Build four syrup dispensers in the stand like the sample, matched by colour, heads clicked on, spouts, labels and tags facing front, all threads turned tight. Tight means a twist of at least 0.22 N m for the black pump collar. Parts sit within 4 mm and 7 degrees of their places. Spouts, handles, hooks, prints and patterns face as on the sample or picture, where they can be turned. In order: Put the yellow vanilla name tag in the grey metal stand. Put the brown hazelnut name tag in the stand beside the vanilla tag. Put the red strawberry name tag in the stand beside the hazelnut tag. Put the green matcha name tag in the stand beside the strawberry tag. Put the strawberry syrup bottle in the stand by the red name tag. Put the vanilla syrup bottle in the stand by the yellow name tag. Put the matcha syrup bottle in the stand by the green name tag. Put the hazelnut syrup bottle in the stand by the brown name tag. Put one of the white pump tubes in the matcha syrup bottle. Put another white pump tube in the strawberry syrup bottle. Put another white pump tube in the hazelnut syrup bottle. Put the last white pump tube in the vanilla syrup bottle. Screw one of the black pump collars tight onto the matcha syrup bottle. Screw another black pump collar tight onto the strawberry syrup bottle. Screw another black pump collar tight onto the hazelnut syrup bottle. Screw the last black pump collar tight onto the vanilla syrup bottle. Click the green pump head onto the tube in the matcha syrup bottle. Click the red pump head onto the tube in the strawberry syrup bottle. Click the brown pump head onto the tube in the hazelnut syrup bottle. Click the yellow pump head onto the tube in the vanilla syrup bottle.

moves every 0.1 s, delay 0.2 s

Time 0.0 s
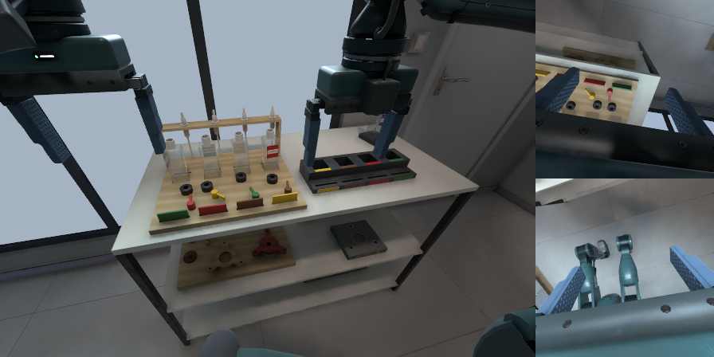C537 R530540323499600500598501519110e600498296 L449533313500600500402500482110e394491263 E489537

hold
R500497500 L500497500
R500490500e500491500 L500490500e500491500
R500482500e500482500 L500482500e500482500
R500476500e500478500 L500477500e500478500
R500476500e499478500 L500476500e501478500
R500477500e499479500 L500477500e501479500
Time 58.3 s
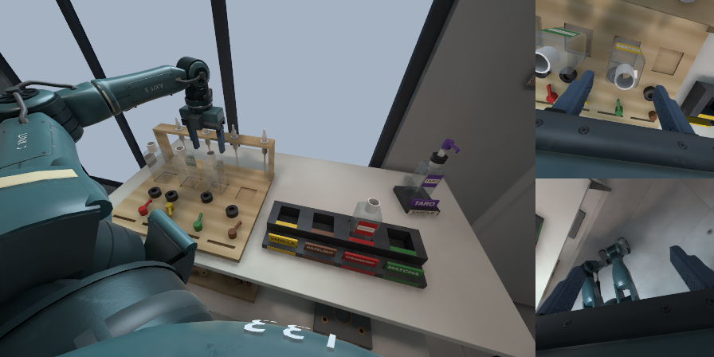C541 R617544236500600501551501414110e615518166 L456585390500600501596500472076e409533331 E539540

L500536500e503501502
L500530500e504499502
L500520500
L500510500
hold
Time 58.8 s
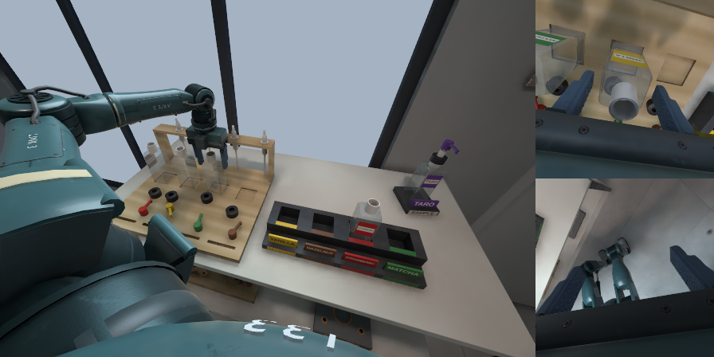C541 R617545236500600501551501414110e615518166 L456602390500600500596500472076e410534331 E539540

hold
L500499500500500500460
L500500500499500500460
L500500500500500500460
L500500500500500500460
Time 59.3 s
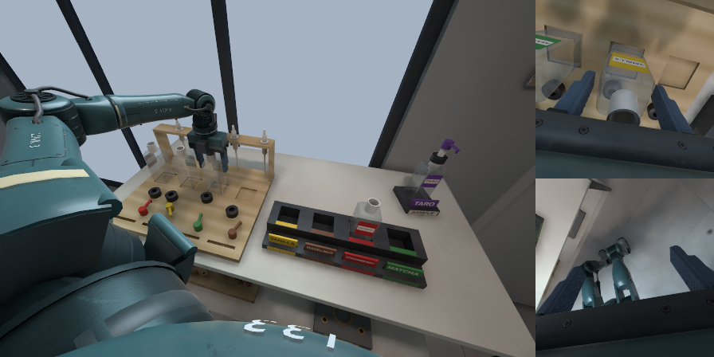C541 R617544236500600501551501414110e615518166 L456603390500600500596500472065e410534332 E539540

L500500500500500500460
L500500500500500500490
L500500500500500500490
L500500500500500500490
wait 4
L500489500
L502478498500503500500
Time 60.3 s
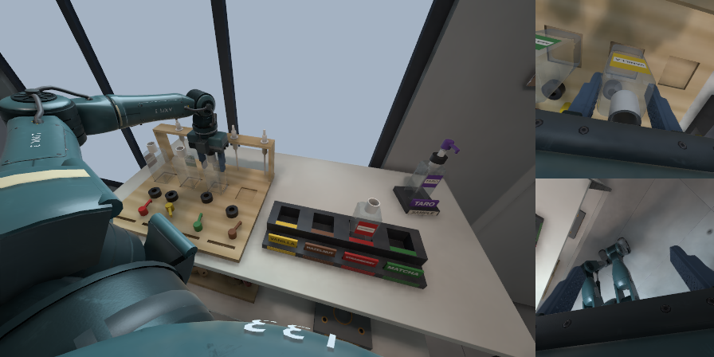C541 R617544236500600501551501414110e615518166 L456603390500600500596500472055e410534332 E539540

L510476493500512500500
L518480489500523500500
L525484485500535500500
L529487482500544500500
L529490481500547500500
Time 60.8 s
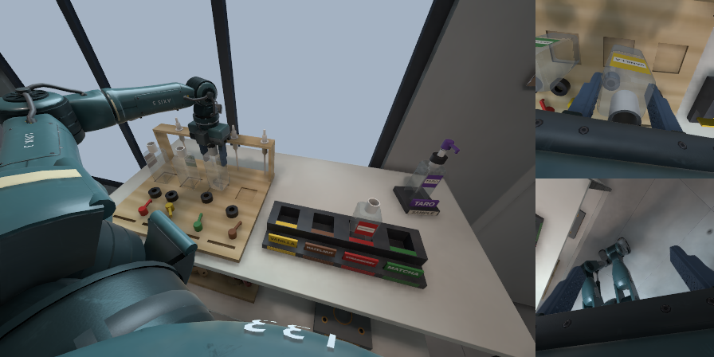C541 R617544236500600501551501414110e615518166 L461593386500600501586500448055e410533332 E539540

L530491482499547500500
L530493481499547500500e512492508
L530494481500548500500e511491507
L530493481500548499500e513492508
L530494481500547500500e516491509
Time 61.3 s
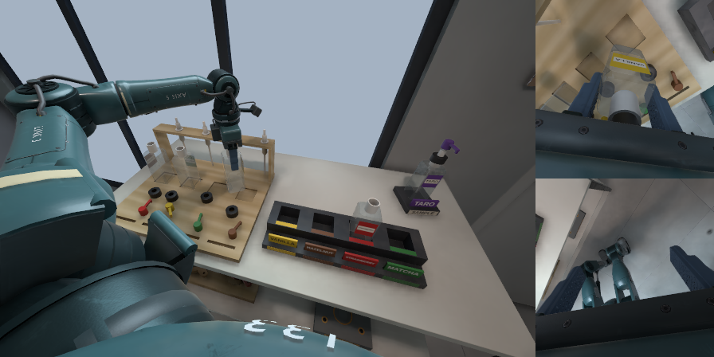C541 R617544236500600501551501414110e615518166 L478588376500600500513500401055e415530335 E539540

L531495481500547500500
L531495481500548500500
L530496481499548500500
L530497480499548500500
L531498481500547500500
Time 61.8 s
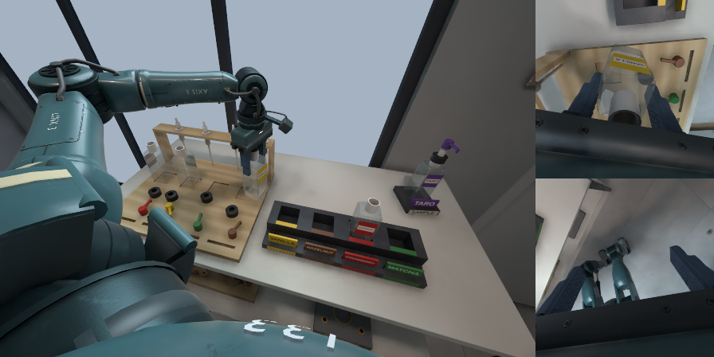C541 R617544236500600501551501414110e615518166 L495585365500600501429500430055e425525340 E539540

L531499481500547499500e523491508
L530501481500546500500
L528504482500540500500
L521512487500526500500
L513515492500513499500
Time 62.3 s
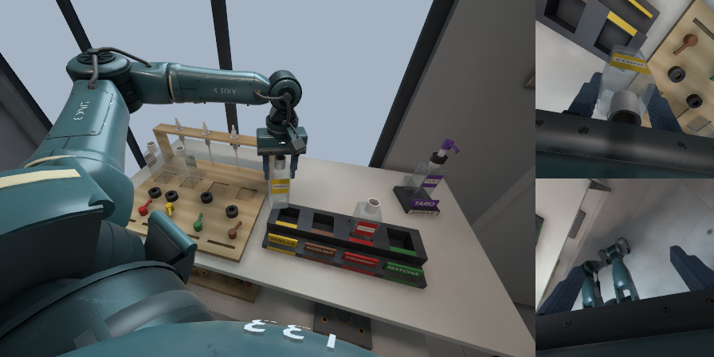C541 R617544236500600501551501414110e615518166 L511585354500600501401500510055e439523345 E539540

L505510497
L501503499500501500500
hold
hold
L499506500
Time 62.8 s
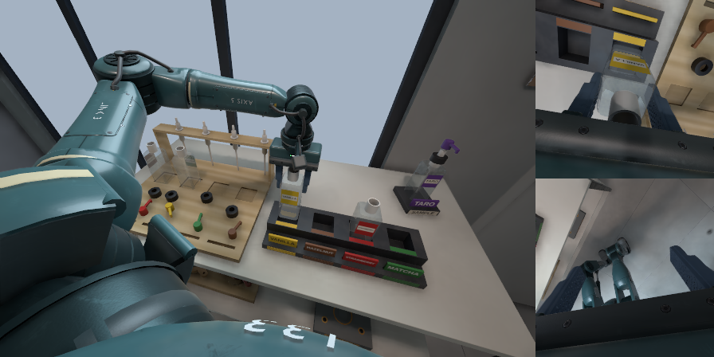C541 R617544236500600501551501414110e615518166 L516590351500600500404500529055e442524346 E539540

L499513500499500500500
L499520500
L500524500
L500524500
L500521500
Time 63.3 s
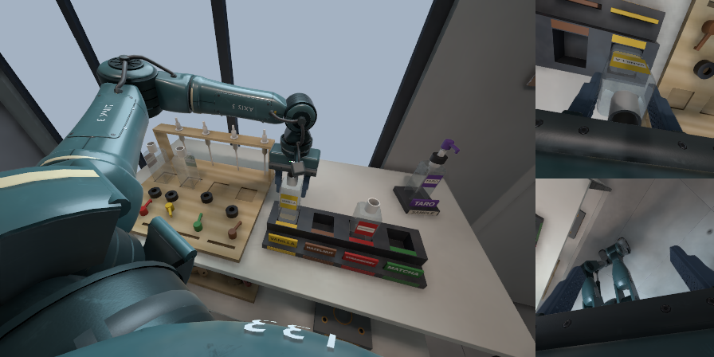C541 R617544236500600501551501414110e615518166 L516596351500600500404500529055e442527347 E539540

L500512500
hold
L500500500
hold
L500500500500500500513
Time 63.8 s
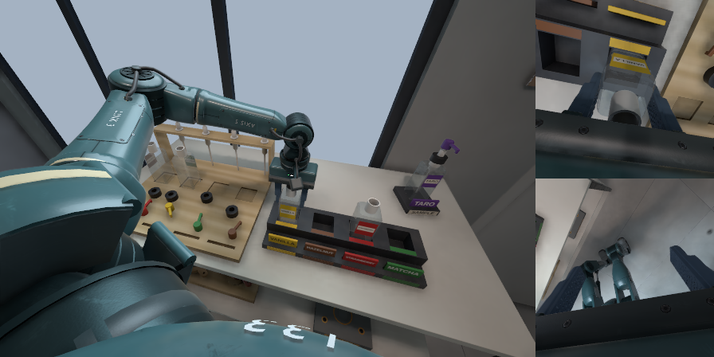C541 R617544236500600501551501414110e615518166 L516604351500600500404500529055e443529347 E539540

hold
hold
hold
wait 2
L500487500
L500472500e498488498
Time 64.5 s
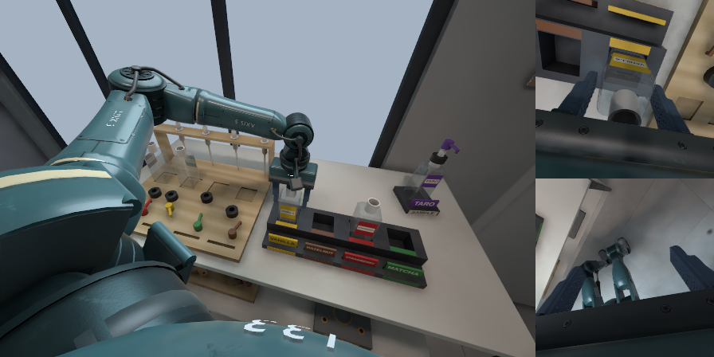C541 R617544236500600501551501414110e615518166 L516604351500600500404500529068e443529347 E539540

L499463500e496485497
L496461502500498500500e493485496
L486467508500490500500
L475476513500480500500
L465485518500467500500
